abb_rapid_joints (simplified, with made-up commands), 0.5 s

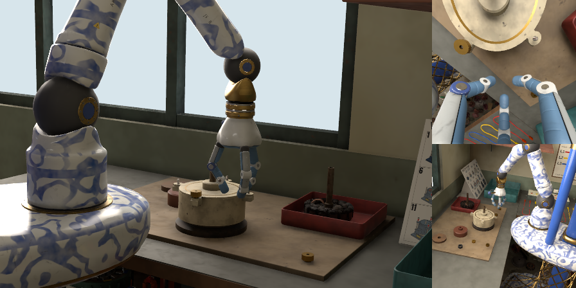R joints -20 20 -31 126 17 38 28, 413 -47 137, -1 0 -100, 62 -78 0, 35, tips 0 -25 147, 22 13 146, -22 13 147. Torso joints 558. Base. Camera -407 -1039 473, 60 78 -19, 80 -60 3
MoveAbsJ [-20.2,20.3,-31.5,126.1,16.9,38.0,28.4], v10, fine, tool0;
g_MoveTo 34.7;
Set_thumb [0.0,-25.1,146.5];
Set_index [22.1,12.6,146.3];
Set_middle [-21.8,13.1,146.6];
Set_torso [558.0];
Set_base [0.0,0.0,0.0];

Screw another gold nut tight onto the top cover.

MoveAbsJ [7.6,32.7,-15.9,112.7,14.3,36.3,-30.1], v300, fine, tool0;
g_MoveTo 35.2;
Set_thumb [0.0,-25.0,146.5];
Set_index [22.6,13.1,146.3];
Set_middle [-21.7,13.7,146.5];
Set_base [0.1,0.0,0.0];
